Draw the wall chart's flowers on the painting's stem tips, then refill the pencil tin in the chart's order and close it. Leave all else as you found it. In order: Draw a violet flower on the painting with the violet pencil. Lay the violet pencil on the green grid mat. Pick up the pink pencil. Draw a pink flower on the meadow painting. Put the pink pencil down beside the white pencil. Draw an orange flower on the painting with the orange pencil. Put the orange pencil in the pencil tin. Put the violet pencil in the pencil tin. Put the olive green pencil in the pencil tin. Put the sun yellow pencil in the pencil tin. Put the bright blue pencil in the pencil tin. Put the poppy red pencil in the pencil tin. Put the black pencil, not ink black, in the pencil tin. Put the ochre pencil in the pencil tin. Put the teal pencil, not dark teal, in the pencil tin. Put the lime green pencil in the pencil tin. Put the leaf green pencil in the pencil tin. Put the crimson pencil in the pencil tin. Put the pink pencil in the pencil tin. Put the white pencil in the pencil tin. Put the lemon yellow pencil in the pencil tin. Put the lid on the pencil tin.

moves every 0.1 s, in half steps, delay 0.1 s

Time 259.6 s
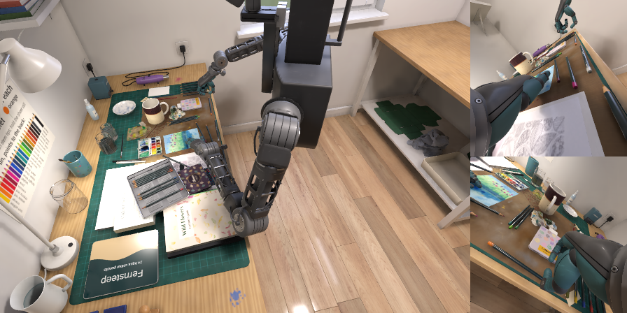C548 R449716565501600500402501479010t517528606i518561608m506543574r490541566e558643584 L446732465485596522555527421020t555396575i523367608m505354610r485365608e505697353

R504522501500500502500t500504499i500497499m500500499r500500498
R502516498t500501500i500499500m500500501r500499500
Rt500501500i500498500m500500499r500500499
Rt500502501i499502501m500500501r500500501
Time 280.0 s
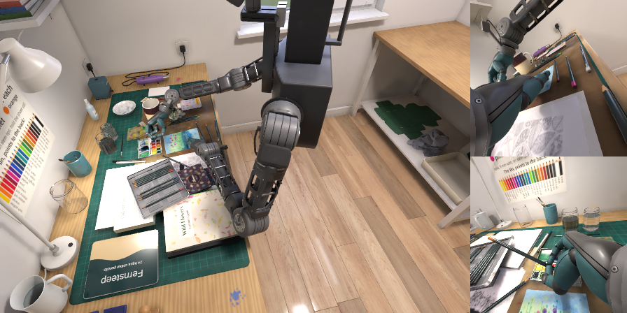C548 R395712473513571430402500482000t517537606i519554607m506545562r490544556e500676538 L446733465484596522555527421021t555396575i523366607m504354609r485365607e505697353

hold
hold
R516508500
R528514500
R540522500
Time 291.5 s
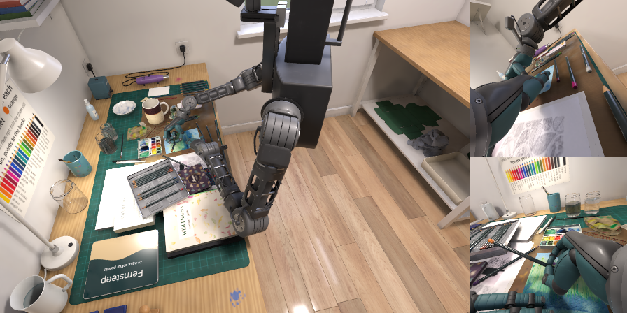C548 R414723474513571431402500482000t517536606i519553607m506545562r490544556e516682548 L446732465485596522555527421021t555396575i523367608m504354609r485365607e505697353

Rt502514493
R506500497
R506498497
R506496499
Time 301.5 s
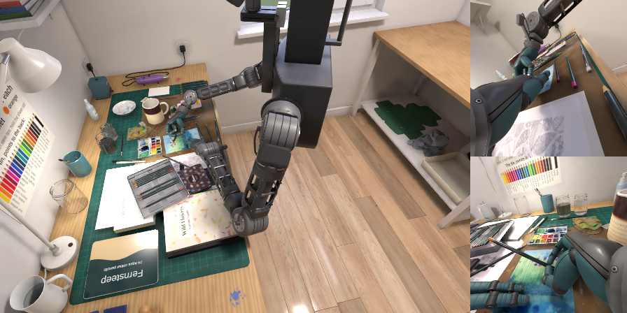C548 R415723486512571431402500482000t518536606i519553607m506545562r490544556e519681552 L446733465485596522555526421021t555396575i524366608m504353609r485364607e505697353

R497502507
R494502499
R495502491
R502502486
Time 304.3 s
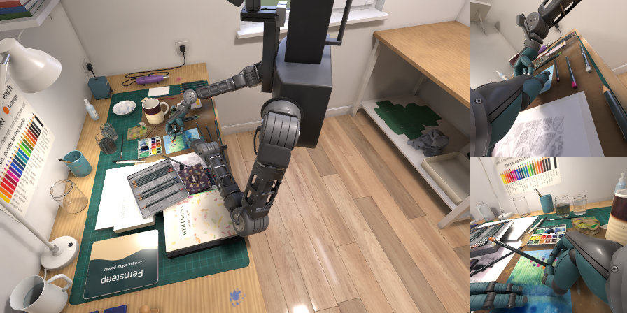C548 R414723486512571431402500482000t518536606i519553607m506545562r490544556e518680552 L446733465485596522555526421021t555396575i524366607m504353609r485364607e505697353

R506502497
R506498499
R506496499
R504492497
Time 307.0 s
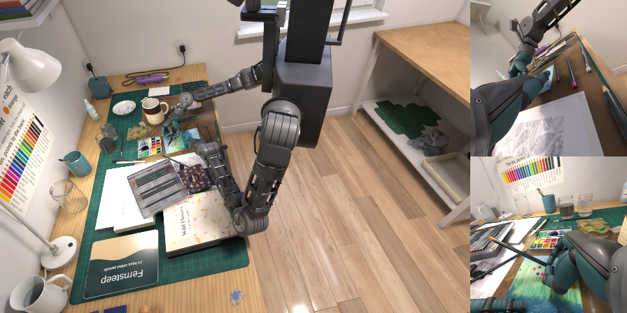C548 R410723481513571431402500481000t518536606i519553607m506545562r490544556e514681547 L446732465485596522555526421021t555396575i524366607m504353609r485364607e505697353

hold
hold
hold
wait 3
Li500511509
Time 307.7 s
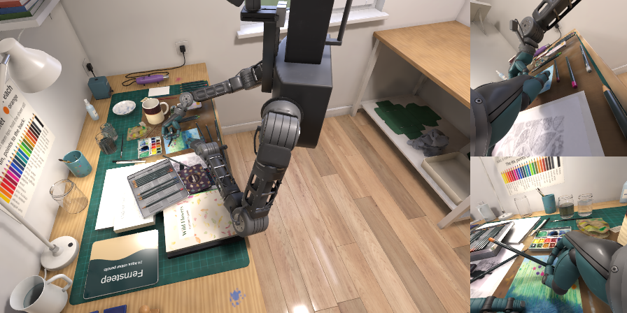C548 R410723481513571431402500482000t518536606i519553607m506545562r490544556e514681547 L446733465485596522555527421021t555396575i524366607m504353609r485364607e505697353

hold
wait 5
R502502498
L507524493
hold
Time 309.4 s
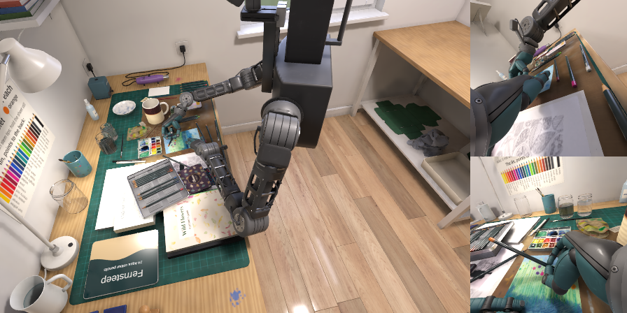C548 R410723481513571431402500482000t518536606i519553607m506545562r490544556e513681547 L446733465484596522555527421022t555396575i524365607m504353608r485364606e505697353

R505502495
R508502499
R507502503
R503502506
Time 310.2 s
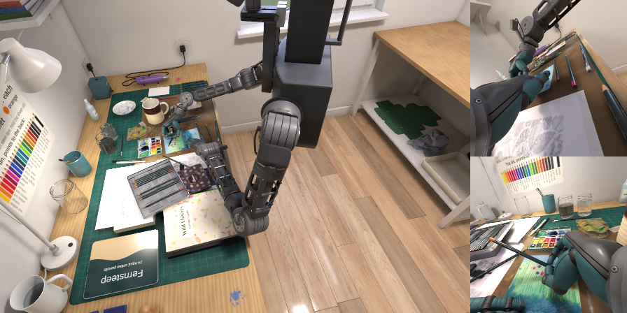C548 R410723481513571431402500482000t518536606i519553607m506545562r490544556e513681547 L446733465484596522555527421022t555396575i524365607m504353608r485364606e505697353

R507502493
R510502498
R509502505
R503502506
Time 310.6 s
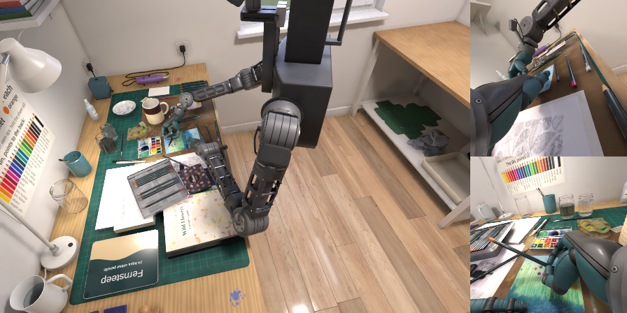C548 R411723481513571431402500482000t518536606i519553607m506545562r490544556e514681548 L446733465484596522555527421022t555396575i523365607m504353608r485364606e505697353

R499502504
R496502499
R497502492
R502502490
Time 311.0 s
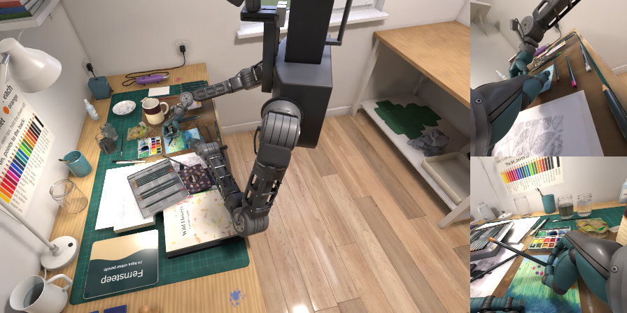C548 R410723481513571431402500482000t518536606i519553607m506545562r490544556e513681547 L446733465484596522555527421022t555396575i523365607m504353608r485364606e505697353

R509502493
R512502498
R509502505
R503502508
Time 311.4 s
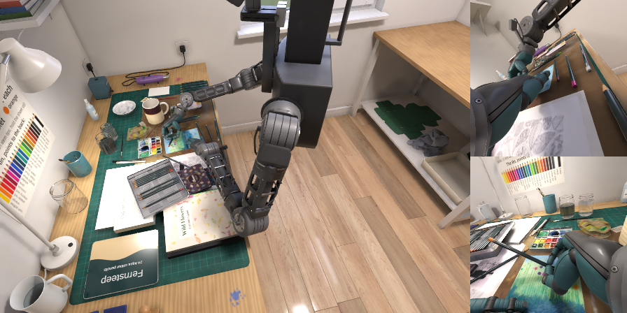C548 R411723480513571431402500481000t518536606i519553607m506545562r490544556e514681548 L446733465484596522555527421022t555396575i523365607m504353608r485364606e505697353

R497502507
R494502499
R495502491
R502502488
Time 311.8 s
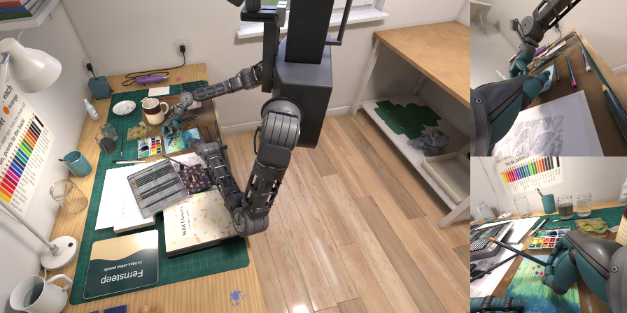C548 R410723481513571431402500482000t518536606i519553607m506545562r490544556e513681547 L446733465484596522555527421022t555396575i524365607m504353608r485364606e505697353

R509502493
R514502500
R511502506
R503502508
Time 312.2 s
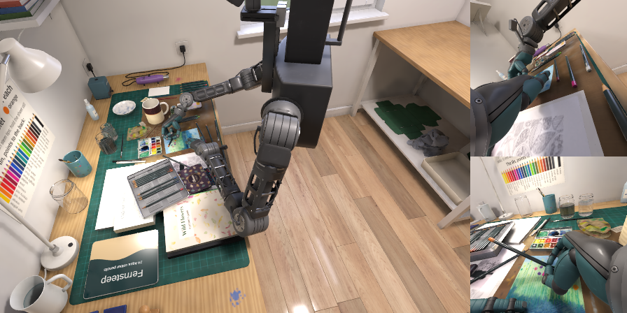C548 R411723481513571431402500481000t518536606i519553607m506545562r490544556e514681548 L446733465484596522555527421022t555396575i524365607m504353608r485364606e505697353

R495502505
R493502497
R495502491i504484486
R502502490
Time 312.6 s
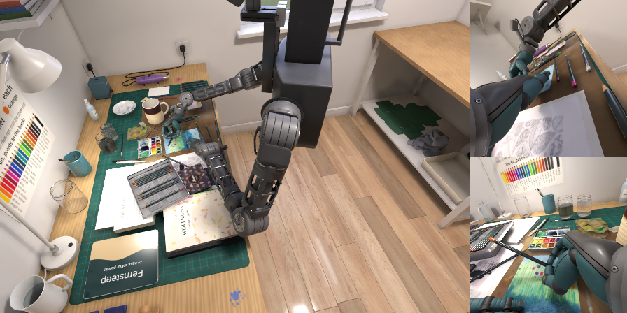C548 R410723481513571431402500482000t518536606i519553607m506545562r490544556e513681547 L446733465484596522555527421022t555396575i524365607m504353608r485364606e505697353

R511502490
R514502498
R511502506
R504502512
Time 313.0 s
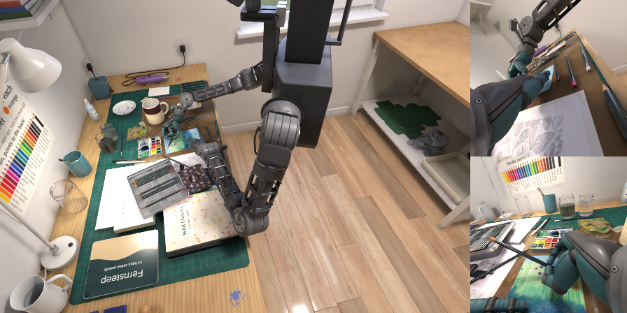C548 R411723480513571431402500482000t518536606i519553607m506545562r490544556e514681547 L446733465484596522555527421022t555396575i524365607m504353608r485364606e505697353

R495502507
R492502499
R494502489
R502502488
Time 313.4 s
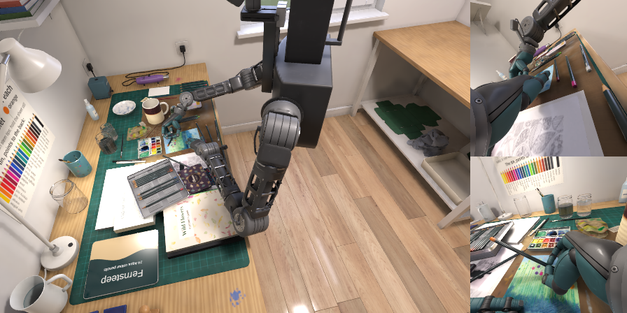C548 R409723481513571431402500482000t518536606i519553607m506545562r490544556e513681546 L446733465484596522555527421022t555396575i524365607m504353608r485364606e505697353

R511502490
R514502498
R513502506
R504502510
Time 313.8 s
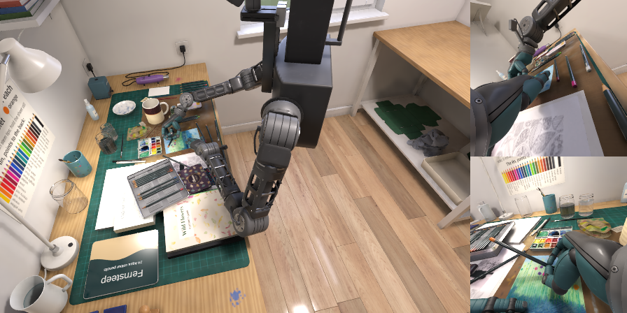C548 R411723480513571431402500481000t518536606i519553607m506545562r490544556e515681547 L446733465484596522555527421022t555396575i524365607m504353608r485364606e505697353

R497502507
R493500497
R497502492
R503502491
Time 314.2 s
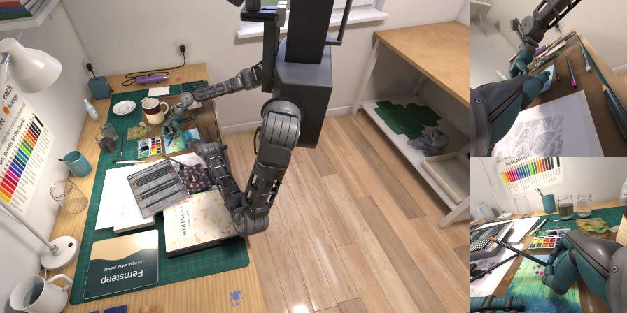C548 R410723481513571431402500482000t518536606i519553607m506545562r490544556e514681547 L446733465484596522555527421022t555396575i524365607m504353608r485364606e505697353

R505502495
R508502499
R506502501
R503502504
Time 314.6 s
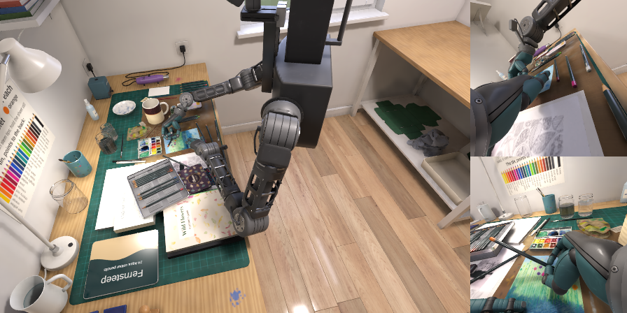C548 R410723481513571431402500481000t518536606i519553607m506545562r490544556e514681547 L446733465484596522555527421022t555396575i523365607m504353608r485364606e505697353

hold
R500502498
hold
R504502497
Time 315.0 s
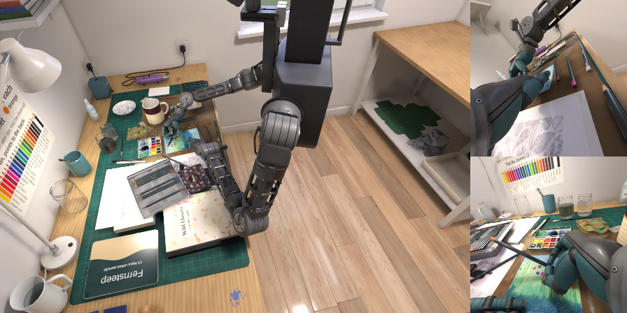C548 R410723481513571431402500482000t518536606i519553607m506545562r490544556e514681547 L446733465484596522555527421022t555396575i524365607m504353608r485364606e505697353

R506500499
R506498499
R504496499e499494508
R504492497
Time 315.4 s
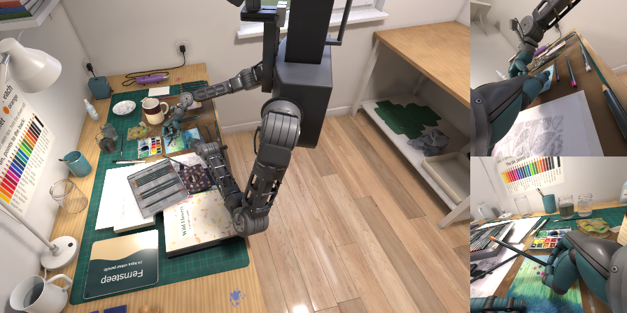C548 R410722481513571431402500482000t518536606i519553607m506545562r490544556e514681548 L446733465484596522555527421022t555396575i524365607m504353608r485364606e505697353

R502488500
R502492498
hold
hold
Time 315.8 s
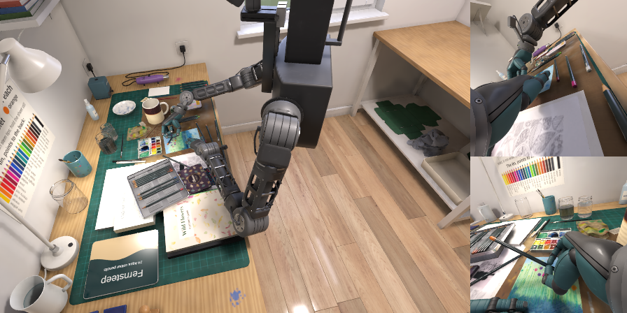C548 R410721481513571431402500482000t518536606i519553607m506545562r490544556e514680548 L446733465484596522555527421022t555396575i524365607m504353608r485364606e505697353

hold
R498502488
R495502479500502500500
R493504469
R493504469
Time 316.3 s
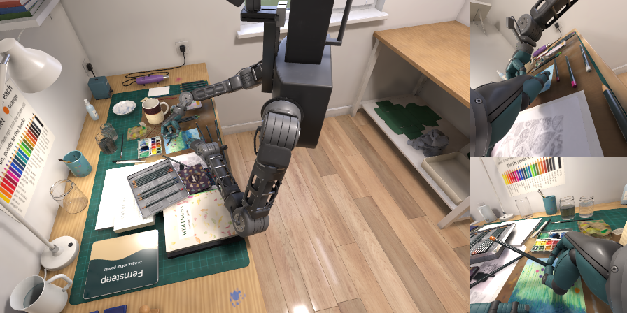C548 R409721478512571430402500482000t518536606i519553607m506545562r490544556e512681546 L446733465484596522555527421022t555396575i524365607m504353608r485364606e505697353

R494506473500502498500
R495504479
R498506488
R501508496
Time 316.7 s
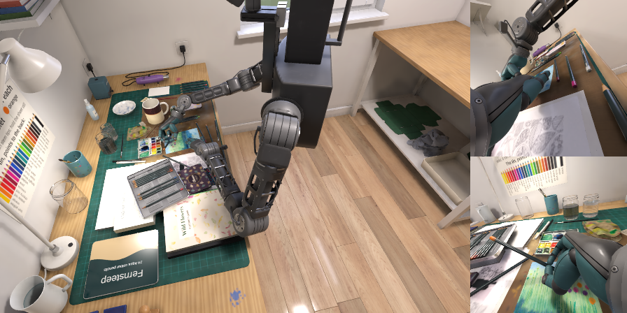C548 R407722473512571430401500483000t518536606i519553607m506545562r490544556e510681544 L446733465484596522555527421022t555396575i524365607m504353608r485364606e505697353

R504508499
R504506499
hold
hold
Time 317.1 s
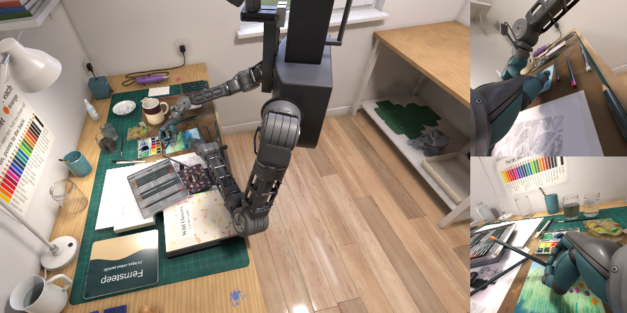C548 R408723473512571430401500483000t518536606i519553607m506545562r490544556e510681543 L446733465484596522555527421022t555396575i524365607m504353608r485364606e505697353

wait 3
R500502498
R499504496
hold
R506502497
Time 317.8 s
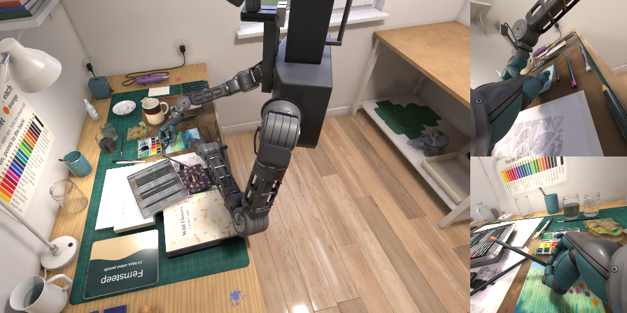C548 R407723473512571430401500483000t518536606i519553607m506545562r490544556e510681543 L446733465484596522555527421022t555396575i524365607m504353608r485364606e505697353

R506502499
R506502501
R503502504
hold
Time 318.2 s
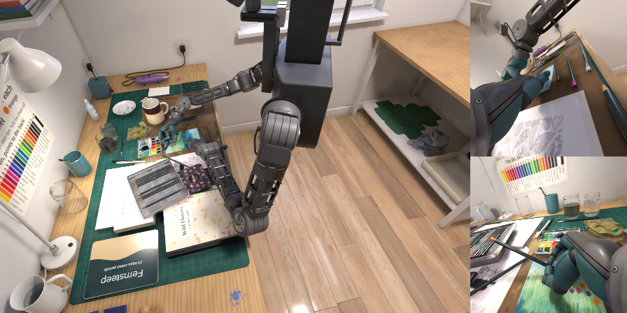C548 R408723473512571430401500483000t518536606i519553607m506545562r490544556e510681543 L446733465484596522555527421022t555396575i524365607m504353608r485364606e505697353

R500502498
R499502494
R501502494
R505502495
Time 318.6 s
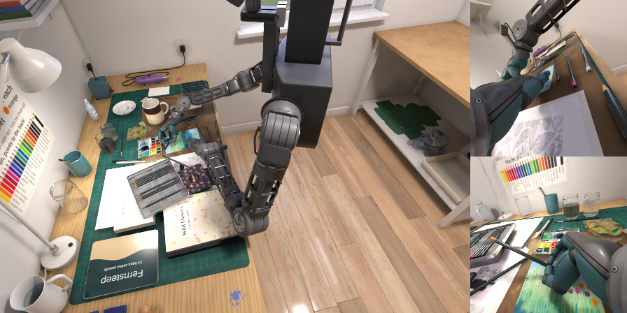C548 R407723473512571430401500483000t518536606i519553607m506545562r490544556e510681543 L446733465484596522555527421022t555396575i524365607m504353608r485364606e505697353

R508502499
R509502503
R503502506
R499502504
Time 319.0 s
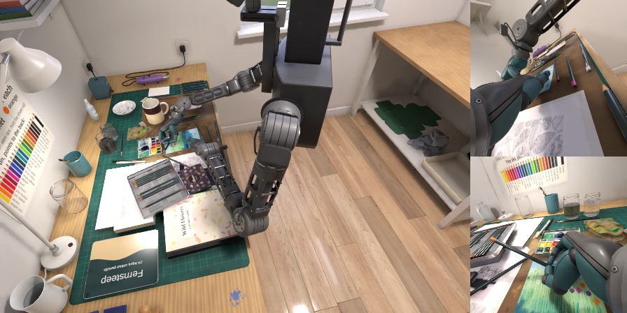C548 R408723473512571430401500483000t518536606i519553607m506545562r490544556e511681543 L446733465484596522555527421022t555396575i524365607m504353608r485364606e505697353

R498502498
R499502494
R503502491
R507502493
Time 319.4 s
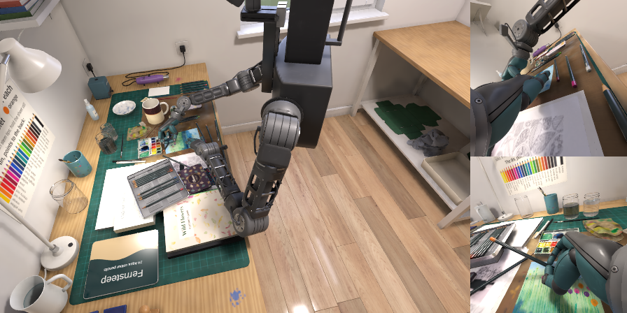C548 R407723473512571430401500483000t518536606i519553607m506545562r490544556e510681543 L446733465484596522555527421022t555396575i524365607m504353608r485364606e505697353

R510502498
R509502505
R503502506
R498502502
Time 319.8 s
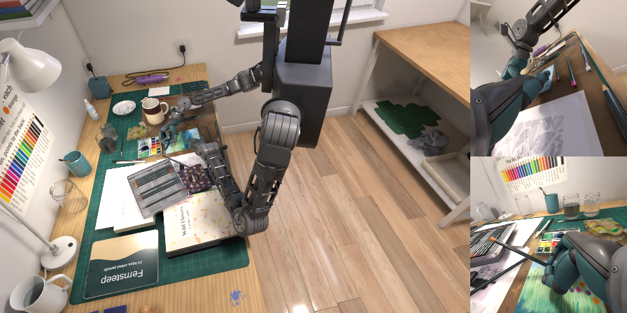C548 R408723473512571430401500483000t518536606i519553607m506545562r490544556e511681543 L446733465484596522555527421022t555396575i524365607m504353608r485364606e505697353

R496502499
R497502494
R503502491
R509502493
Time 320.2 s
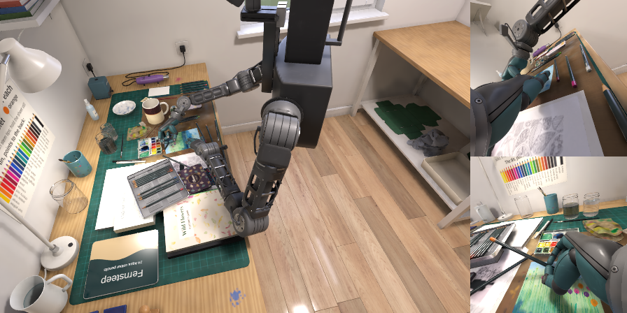C548 R407723473512571430401500483000t518536606i519553607m506545562r490544556e510681543 L446733465484596522555527421022t555396575i524365607m504353608r485364606e505697353

R510502498
R509502505
R503502506
R497502505
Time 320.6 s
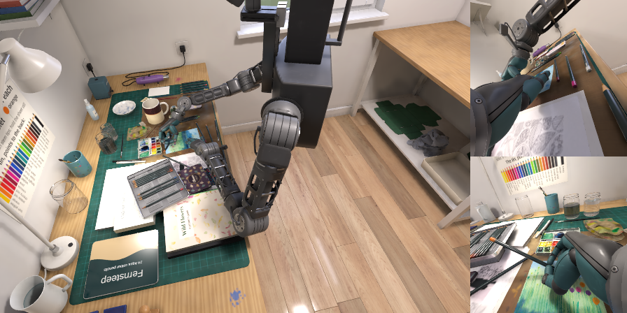C548 R408723473512571430401500483000t518536606i519553607m506545562r490544556e511682543 L446733465484596522555527421022t555396575i524365607m504353608r485364606e505697353

R494502499
R497502492
R504502489
R509502491
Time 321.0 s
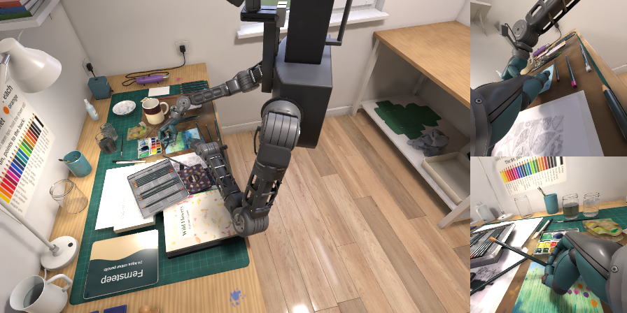C548 R407723473512571430401500483000t518536606i519553607m506545562r490544556e510681543 L446733465484596522555527421022t555396575i524365607m504353608r485364606e505697353

R512502498
R511502504
R504502510
R495502507
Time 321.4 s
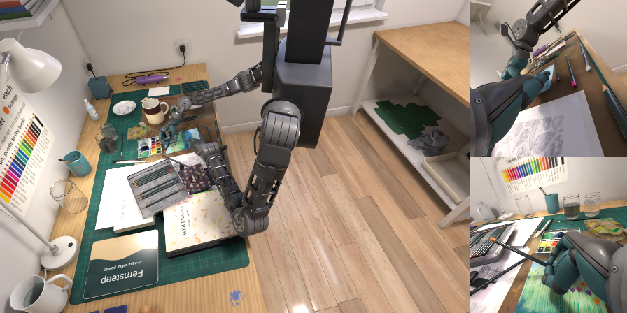C548 R408723473512571430401500483000t518536606i519553607m506545562r490544556e511682544 L446733465484596522555527421022t555396575i524365607m504353608r485364606e505697353

R492502499
R495502491
R504502487
R511502490
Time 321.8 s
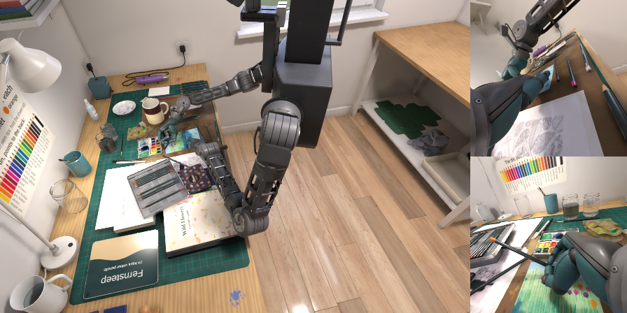C548 R406723473512571430401500483000t518536606i519553607m506545562r490544556e510682542 L446733465484596522555527421022t555396575i524365607m504353608r485364606e505697353

R514502498
R511502506
R504502510
R495502507
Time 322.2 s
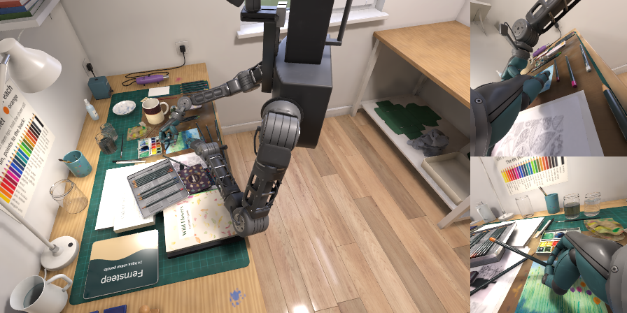C548 R408723473512571430401500483000t518536606i519553607m506545562r490544556e511682543 L446733465484596522555527421022t555396575i524365607m504353608r485364606e505697353

R492502499
R495502491
R504502487
R510502488
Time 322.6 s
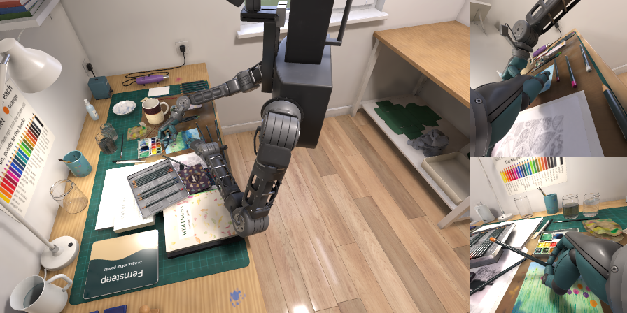C548 R407723472512571430401500483000t518536606i519553607m506545562r490544556e510682542 L446733465484596522555527421022t555396575i524365607m504353608r485364606e505697353

R514502498
R511502506e506496513
R504502510
R495500505
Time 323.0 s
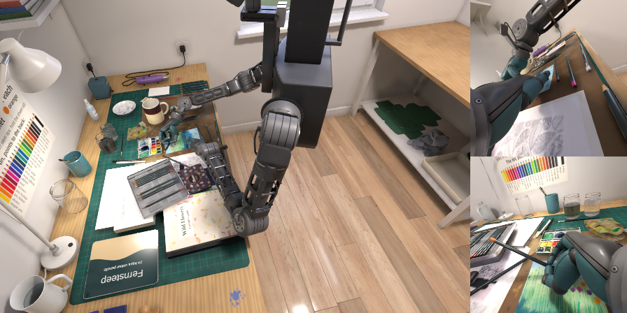C548 R408723473512571430401500483000t518536606i519553607m506545562r490544556e511681544 L446733465484596522555527421022t555396575i524365607m504353608r485364606e505697353

R494502499
R497502494
R503502493
R507502495t500514493
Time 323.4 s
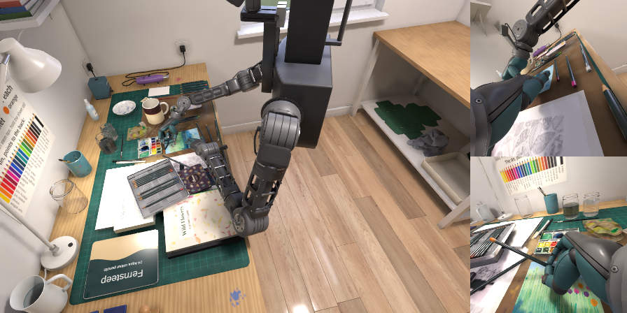C548 R407723473512571430401501483000t518536606i519553607m506545562r490544556e510681543 L446733465484596522555527421022t555396575i524365607m504353608r485364606e505697353

hold
R506502501
R502502502
R500502502
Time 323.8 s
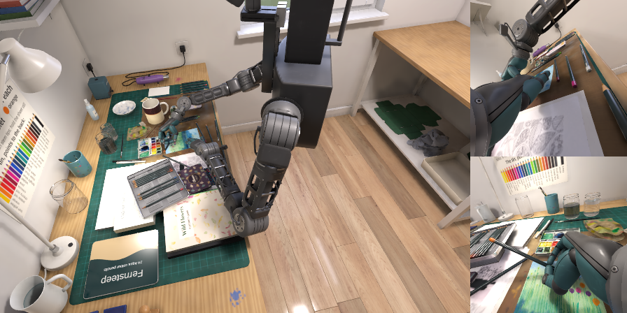C548 R408723473512571430401500483000t518536606i519553607m506545562r490544556e510681544 L446733465484596522555527421022t555396575i524365607m504353608r485364606e505697353

R500502498
hold
R504502497
R506500499
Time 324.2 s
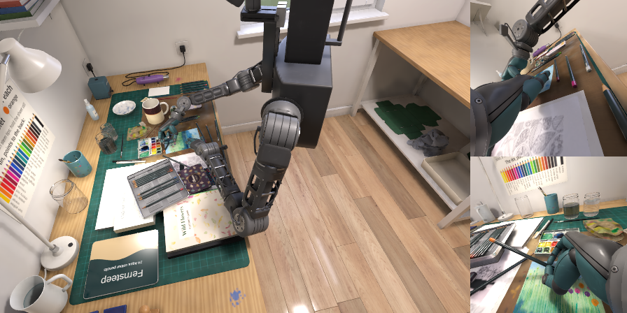C548 R407723473512571430401500483000t518536606i519553607m506545562r490544556e510681543 L446733465484596522555527421022t555396575i524365607m504353608r485364606e505697353

R506498499
R504496499
R504492497
R502488498
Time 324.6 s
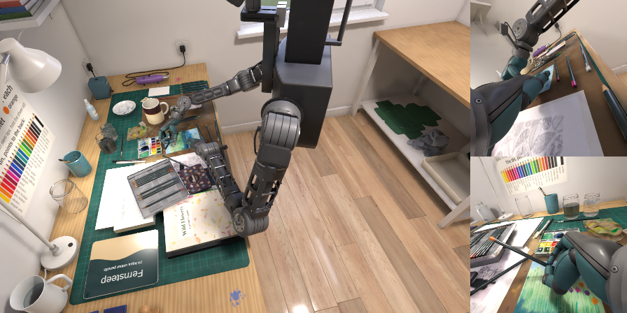C548 R408722473512571430401500483000t517536606i519553607m506545562r490544556e510681544 L446733465484596522555527421022t555396575i524365607m504353608r485364606e505697353

hold
hold
hold
R496486499
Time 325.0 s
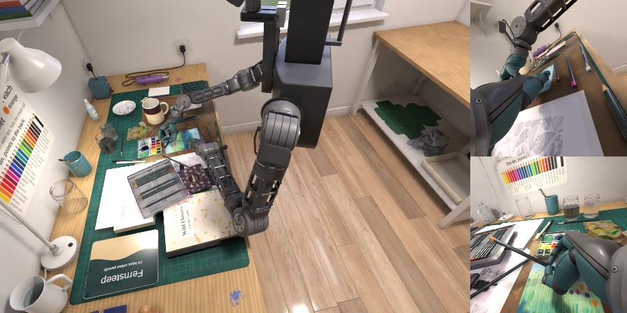C548 R408721473512571430401500483000t518536606i519553607m506545562r490544556e510681544 L446733465484596522555527421022t555396575i524365607m504353608r485364606e505697353

R484472499
R461464498
R445466496500500500500
R449472496
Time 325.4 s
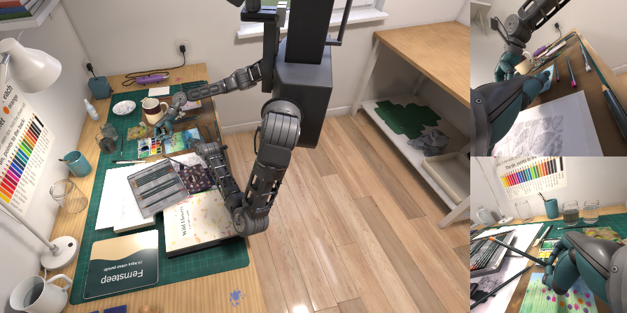C548 R400714473512571430401500483000t517536606i519553607m506545562r490544556e504677541 L446733465484596522555527421022t555396575i523365607m504353608r485364606e505697353

R467484497
R488494498
hold
hold
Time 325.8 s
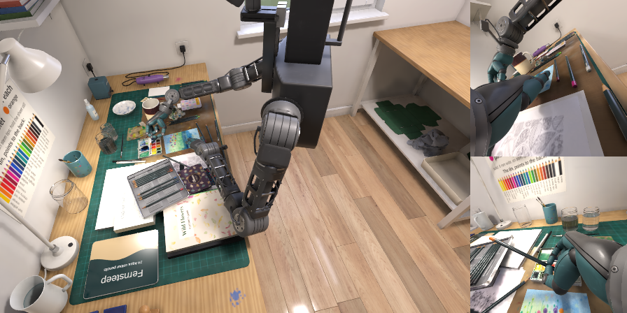C548 R395712472512571430401500483000t517536606i519553607m506545562r490544556e500675538 L446733465484596522555527421022t555396575i524365607m504353608r485364606e505697353

hold
R502502500 L507488493t501500499i503492491m500493492r496490490
L507456493i504491490m500492491r496489488
L501442494i504492491r497491490
R500498500500500502500 L495448491495502497500i501496495m500499499r500499498
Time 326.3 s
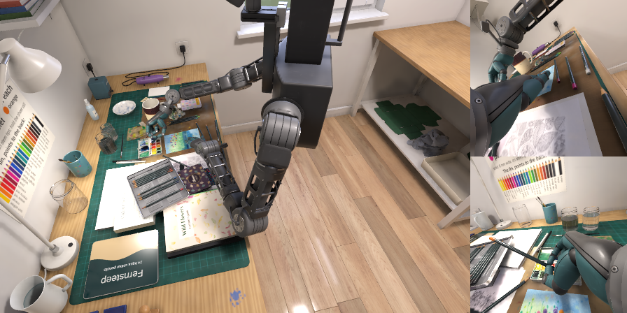C548 R396712472512571430401500483000t517536606i519553607m506545562r490544556e500675539 L447726464487598518556522420029t556396574i527357598m504346600r482354596e502696353

L489452469495506497500
L483448446495510497500i499500500m500501502r501501502
L476442427493512495500
L473440419493512495500r500501501
